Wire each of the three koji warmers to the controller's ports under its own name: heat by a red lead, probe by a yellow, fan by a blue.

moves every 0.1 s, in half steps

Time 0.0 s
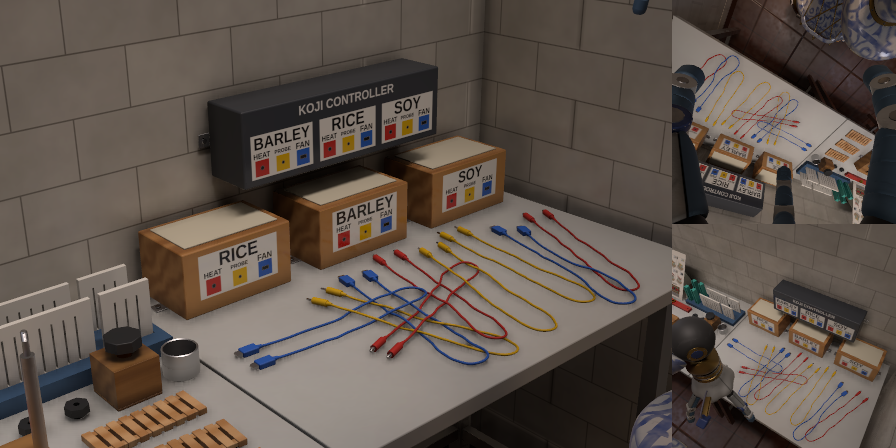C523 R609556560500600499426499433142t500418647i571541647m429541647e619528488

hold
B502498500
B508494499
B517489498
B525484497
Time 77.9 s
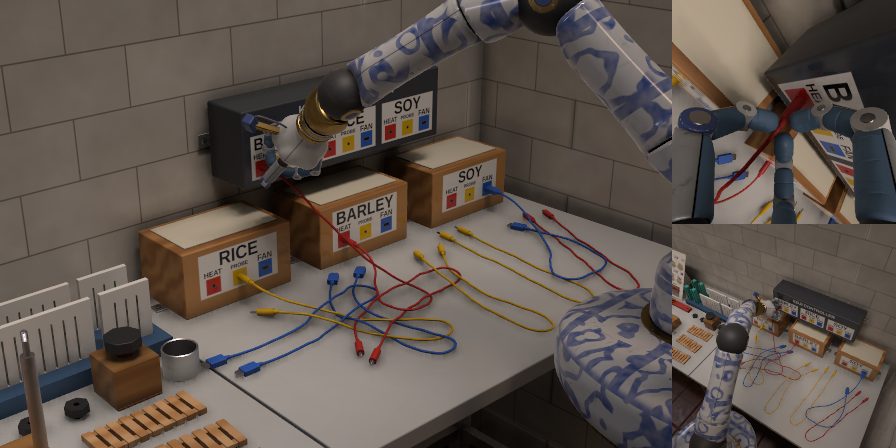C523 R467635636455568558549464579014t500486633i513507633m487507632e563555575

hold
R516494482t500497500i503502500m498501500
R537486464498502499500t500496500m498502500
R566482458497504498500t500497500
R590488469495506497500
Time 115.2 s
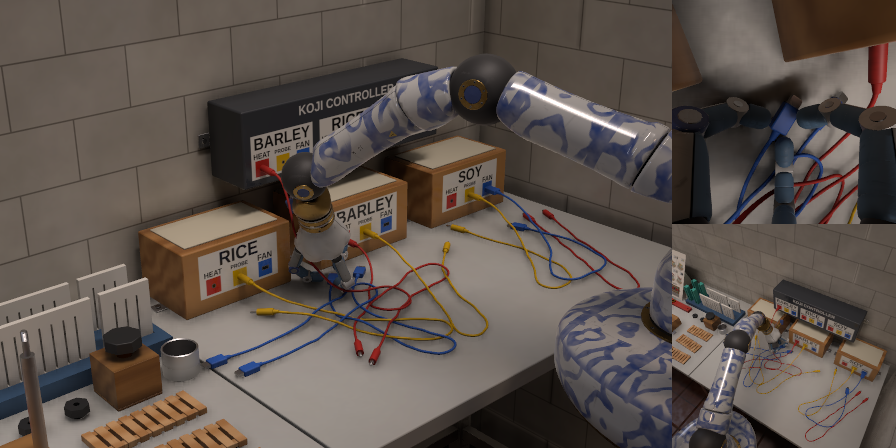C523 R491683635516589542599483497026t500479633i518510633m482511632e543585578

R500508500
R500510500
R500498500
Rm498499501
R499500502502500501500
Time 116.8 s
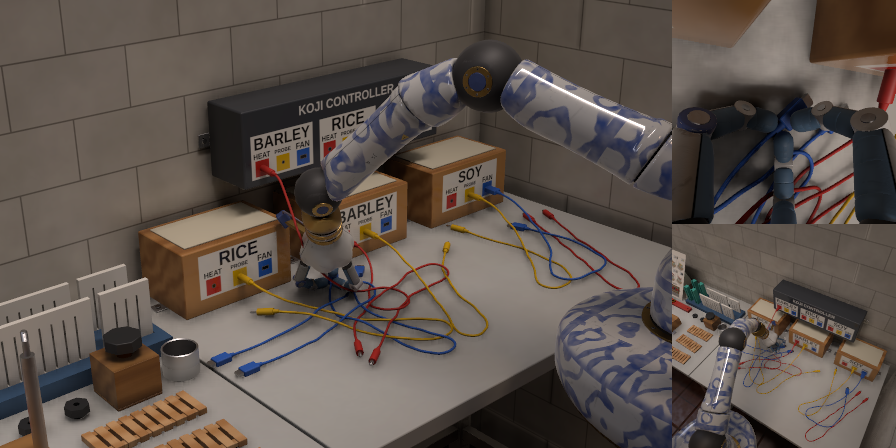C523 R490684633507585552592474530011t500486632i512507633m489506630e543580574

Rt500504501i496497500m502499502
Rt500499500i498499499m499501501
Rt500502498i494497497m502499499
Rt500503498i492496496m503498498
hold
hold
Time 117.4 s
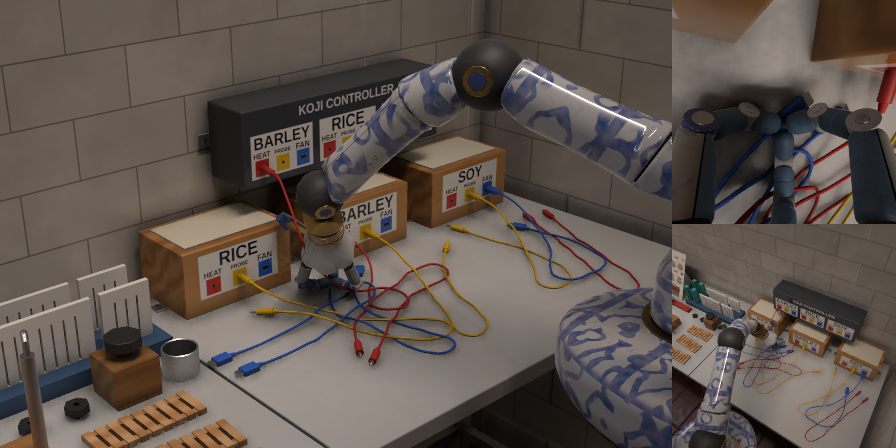C523 R491684633507585553591473531006t500488632i509505631m491505631e543579574

Ri496498498
hold
Rt500503498
Rt500503498i497499499m504497498
R503514507506498499500t500504498i497498499
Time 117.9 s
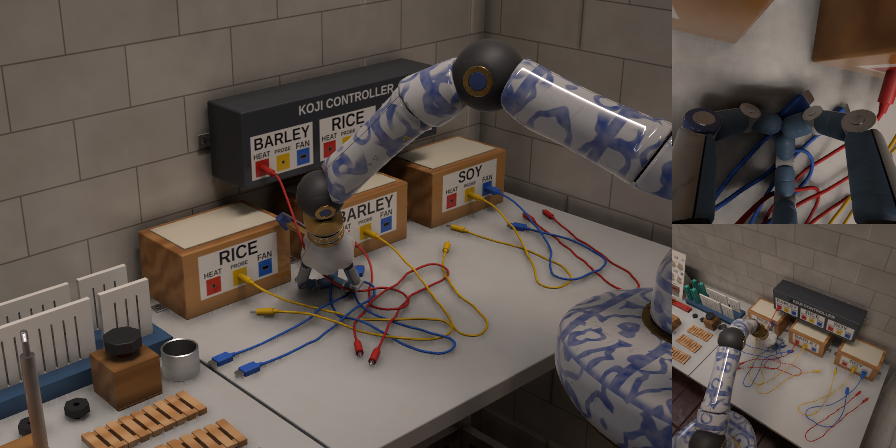C523 R491684633507585553592474531003t500489632i506503629m492506631e543579574

R505514508508496498500t500504497i496498498m505496497
R505510508t500505497i496498498m506495496
R506506506t500506496i495498497
R509496501i494497497m507495495
R512486491t500507495i494497496m508494494
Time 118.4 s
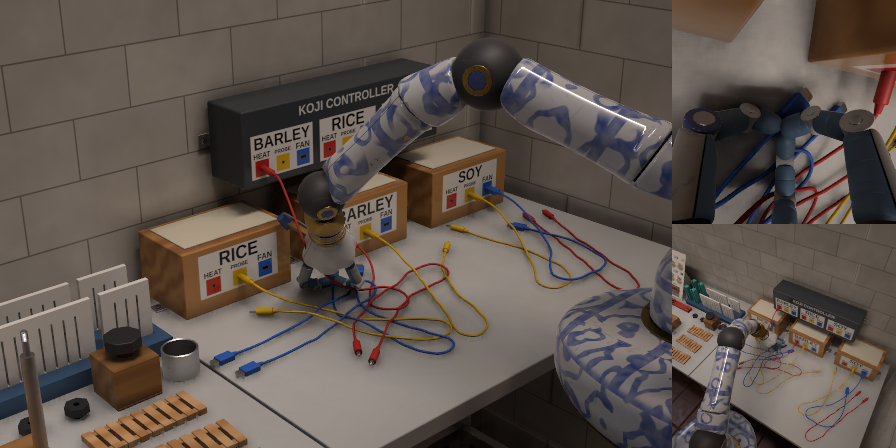C523 R491684633507584554591473531002t500489632i505502629m493506631e543578574

R515476483t500508495i493497496
R514466481504498500500
R511470486
R507484493i493497495m509493493
hold
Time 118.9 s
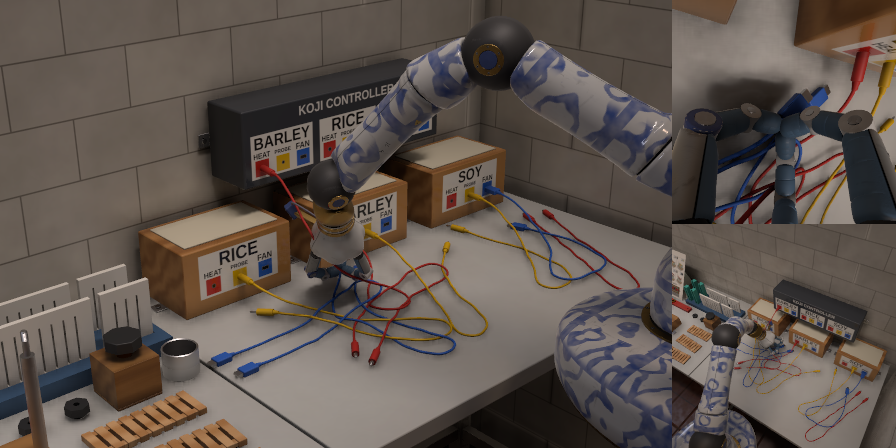C523 R495678630506583556591472531001t500489633i505502630m492506631e546571570

hold
R500500500
R504488505503496499500t500510493i491495493m511492491
R514468516502492501500i490495493m512492491e515472495
R534452528502480501500t500509494i492496494m510493492
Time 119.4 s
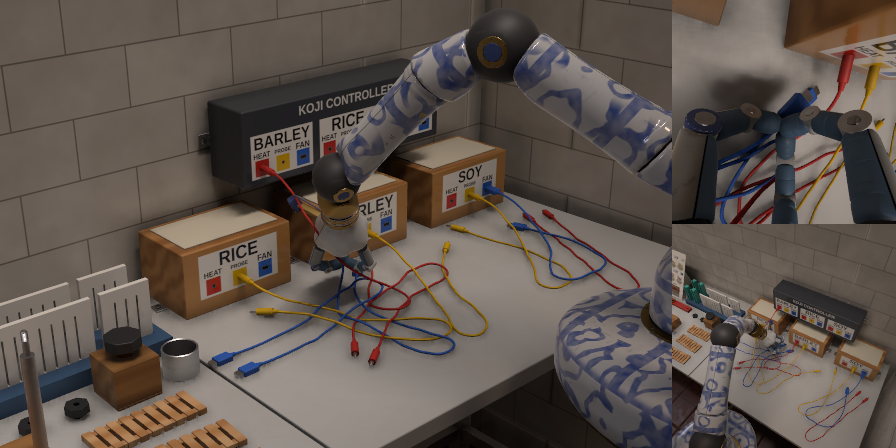C523 R497673632504582556589472535001t500489633i505502630m493506631e547569570

R559446541502464504500t500508495i494497496m508494494
R578458546502450504500i493497495m509493493
R583476544502444504500t500510493i491496494m510492492
R578492537500450504500t500508495i493497496m509493494e540462496
R563498532498464503500i493497495e553476533
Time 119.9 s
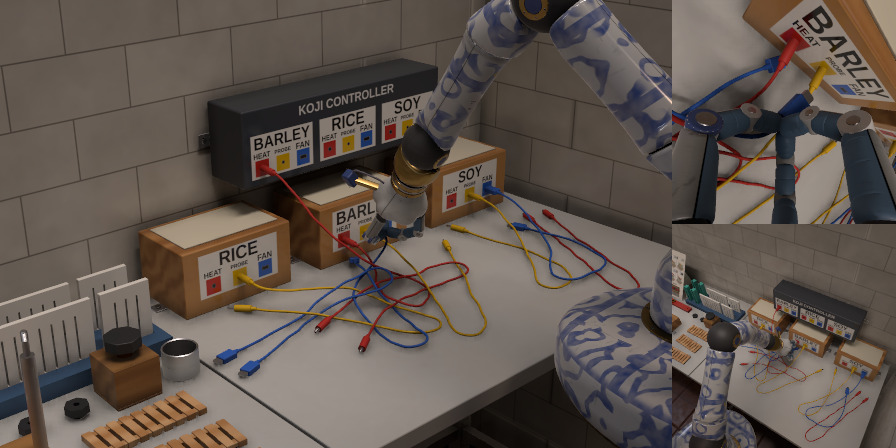C523 R515666643477581553568475569001t500489633i505502631m493506632e561552570

R551500532499474502500
R542498538501478503500t500510493i491496493m511492491
R539496540501478503500t500511492i490495492m512491490
R534510559501478503500t500512491i489495491m513491489
R531526583501476503500
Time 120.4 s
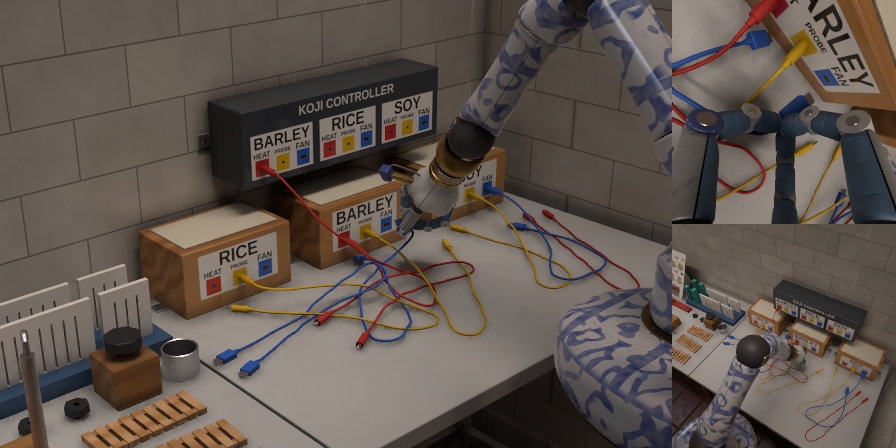C523 R525668654465581547553476581000t500489633i504502631m493506632e581552587

R511536577501482503500
R489536552501490503500
R483524524
R491510511
Rt500509494i492496494m510492492
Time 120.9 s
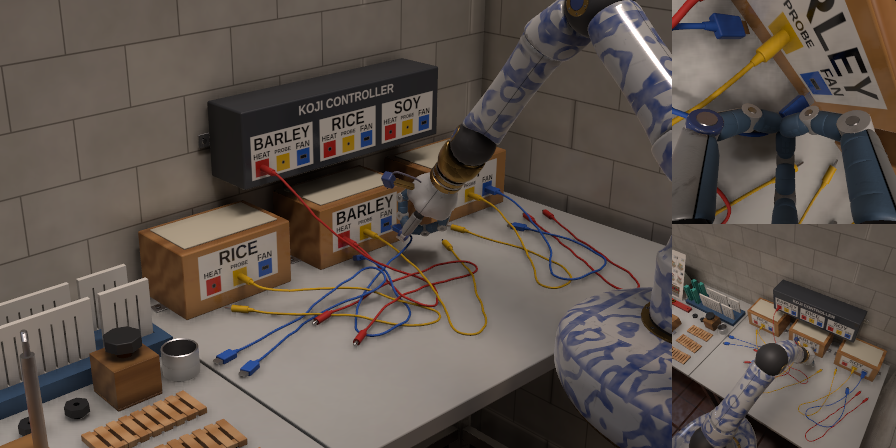C523 R524674663461581544548477585000t500489633i504502631m493506632e585561599

Ri493497495m509493493
hold
hold
R500500500501492503500
R500500500502486504500
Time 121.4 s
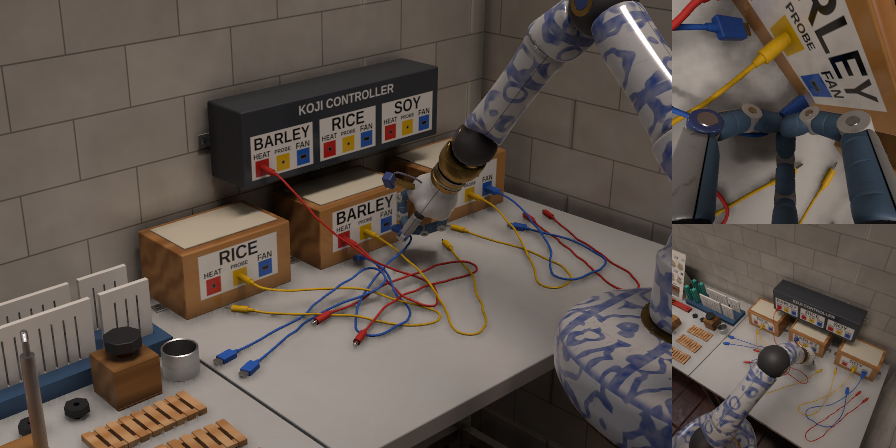C523 R524674663459580543545477586000t500490634i504502631m493506632e587561600

R502500501501482506500i492496494m510492492
R500498500501484506500
R502496501501490506500
hold
hold
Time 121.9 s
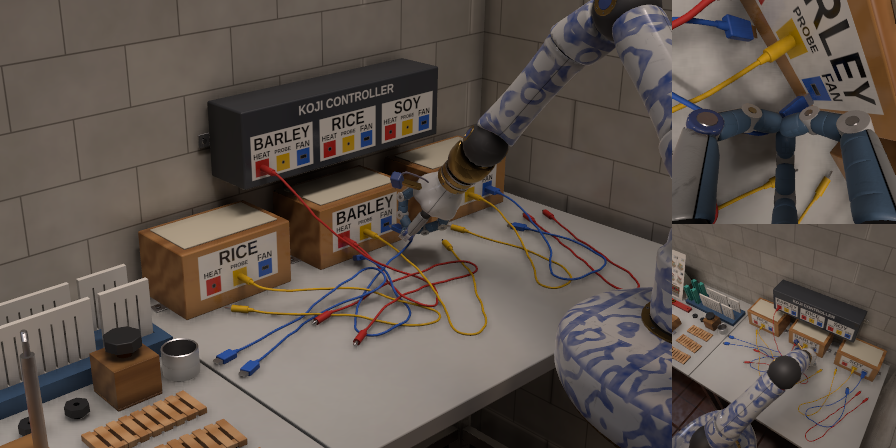C523 R524674663452578540538477590000t500490634i504502631m493506633e597564605

hold
hold
hold
R496502502502496501500
R494504506503492502500
R494502510503494502500
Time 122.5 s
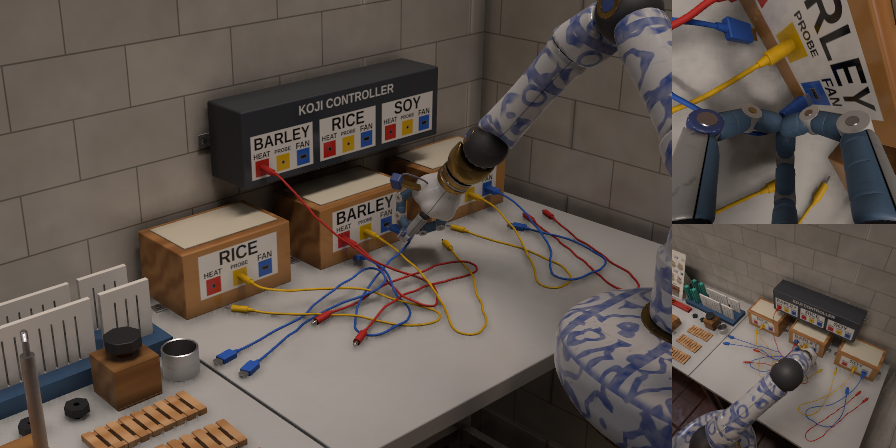C523 R523674664450577540536477590000t500490634i504502631m493506633e598566606

R493500512
R489498510
R492500509
R496500507
Rt500511492i491496492m512492490
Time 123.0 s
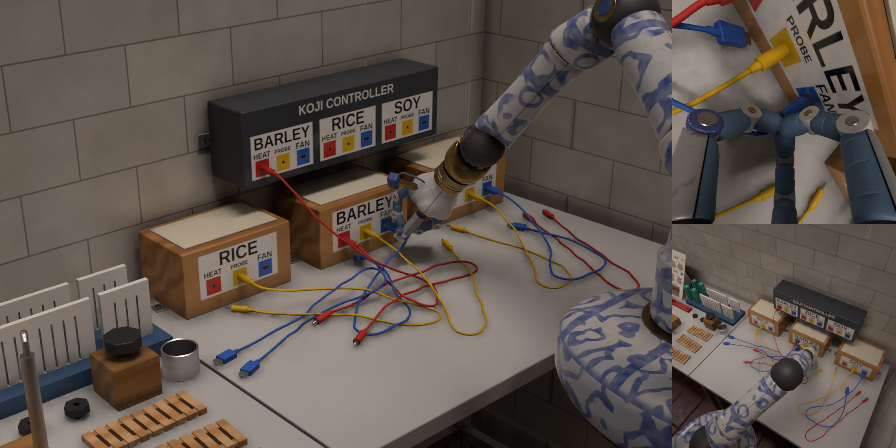C523 R521674665450577539535476591000t500489634i504501631m492506632e597567607

Ri490495491m513491489
Rt500512491i489495491m514491489
R499500506502500501500
R499500506506500506500
R499500509513500510500
R498502511515502514500
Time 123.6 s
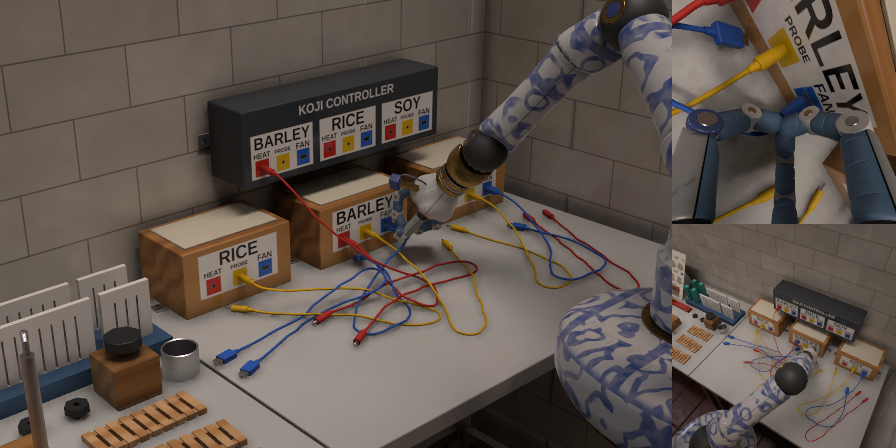C523 R521674666447574542536474590000t500489634i504501631m492506632e602570609

R495500511515502514500
R491498511511500509500
R490498513
R486498515
R489500514
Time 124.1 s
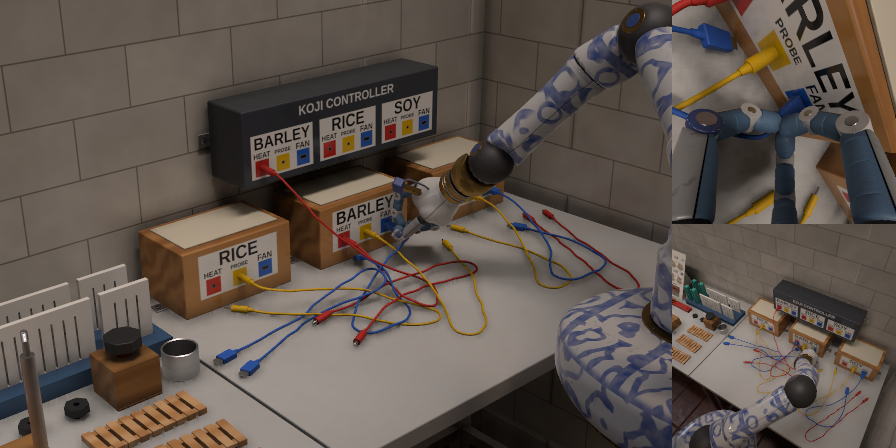C523 R520674667443567547538470588001t500489634i504501631m492506632e609575613

R488500516
R487502518
R485502521
R484502523
R498504503500500500500
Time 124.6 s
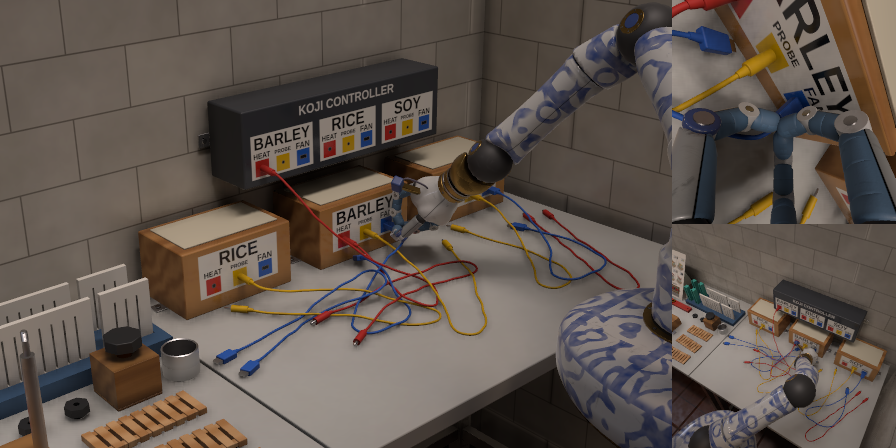C523 R520674667443567547538471588001t500487633i503500630m492504631e608575613

R499502502
hold
hold
hold
hold
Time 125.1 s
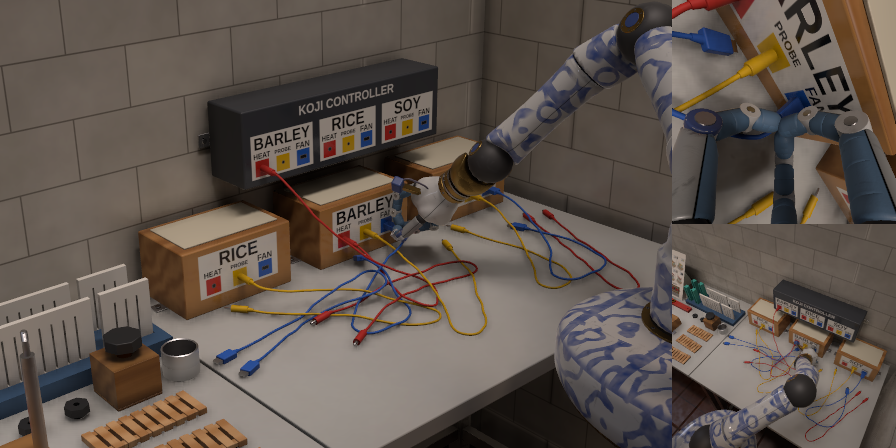C523 R520674667443567547538471588001t500488634i504501631m492505632e609575613

R501502503
R504500500
R507502497
R508502495
R506500494
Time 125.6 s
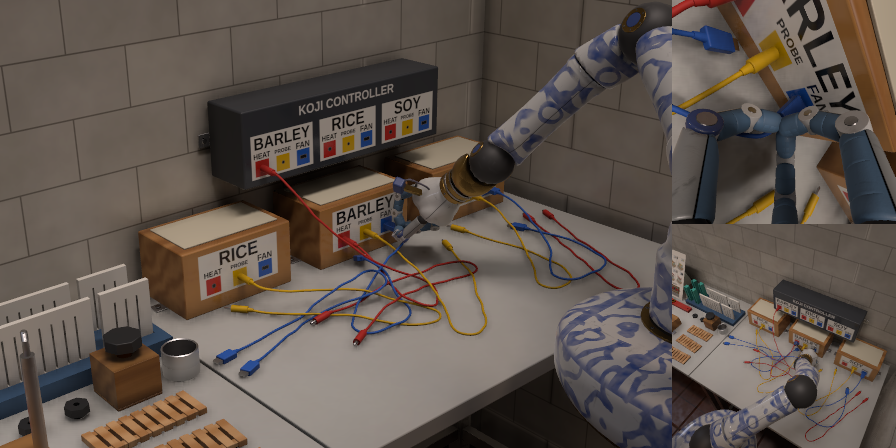C523 R521674667443567547538470588000t500489634i504501631m493506632e610575613

hold
hold
Rt500512491
hold
Rt500508493i493497493m509493492
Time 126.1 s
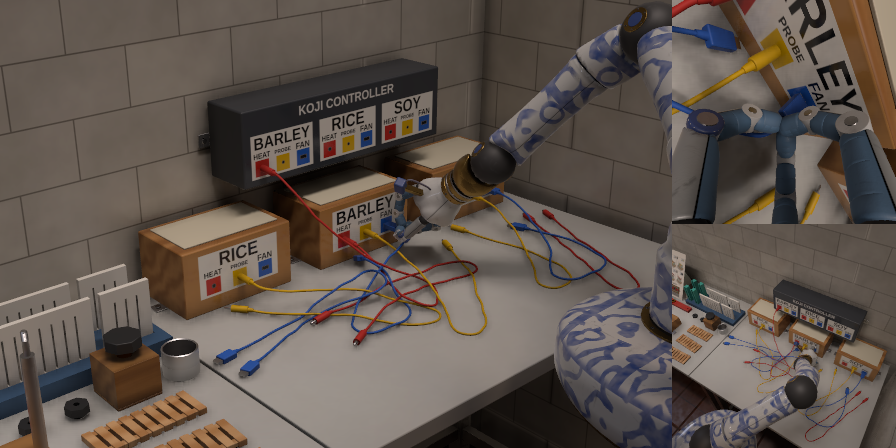C523 R521674666443567547538470588000t500490634i504501631m493506632e610575613

Rt500501496i502502498m501497497
Rt500496499i508505501m495501500
R502500497t500496499i508506501m494501500
Rt500496500i506505502m495502501
Rt500497500
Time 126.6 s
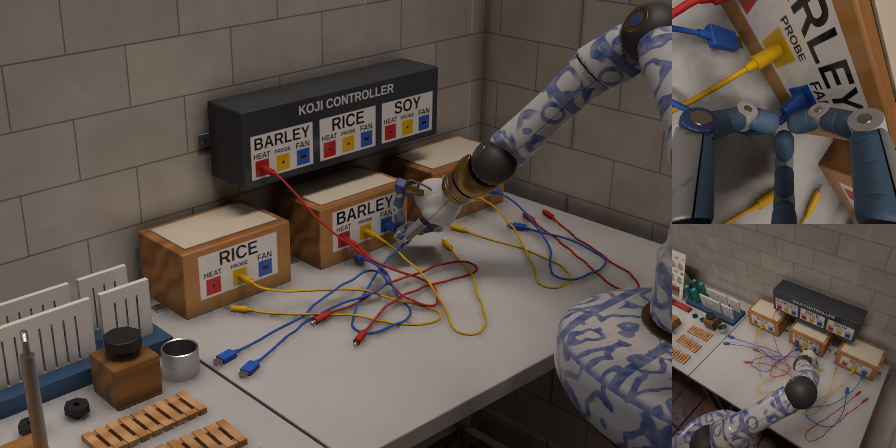C523 R521674666443567547538470588011t500486632i511506632m489507632e610575613

hold
hold
hold
hold
hold
R507488493499500497500t500493500i506503500m494503500
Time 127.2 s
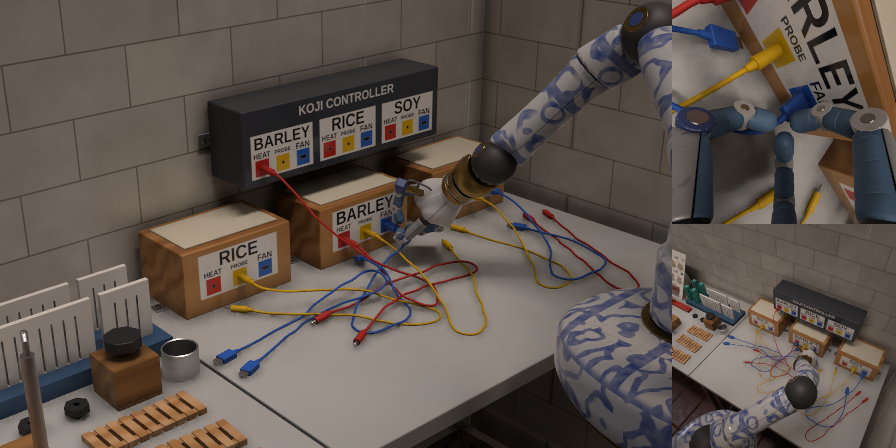C523 R522674666443567547538470588014t500484632i512507632m488507632e610575613

R515478483494500494500t500486500i511506500m489506500
R520466472489498491500t500482501i515508500m485508500
R522460464487496487500t500485505i516509507m484509507
R518460459484494483500t500486512i514508512m483510513
R509466459483494482500t500486513i516509513m486508512
